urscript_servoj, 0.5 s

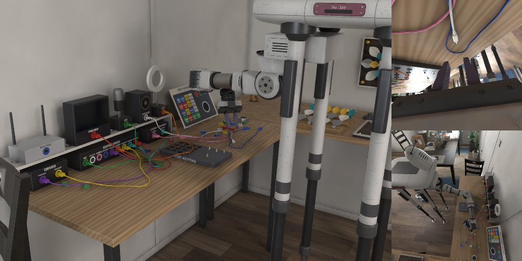R joints 6 85 101 76 -110 -105 139, 576 -327 86, -43 39 -81, -68 -73 0, 29. Torso joints 663. Base. Camera -345 1354 665, 53 -79 -30, -83 -56 1
servoj([0.0998, 1.4781, 1.7632, 1.3338, -1.9246, -1.8402, 2.4294])
rq_move(188)
set_torso([0.663])
set_base([0.000, 0.000, 0.0000])

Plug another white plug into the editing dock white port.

servoj([0.1439, 1.4689, 1.7750, 1.3192, -1.8788, -1.8534, 2.5120])
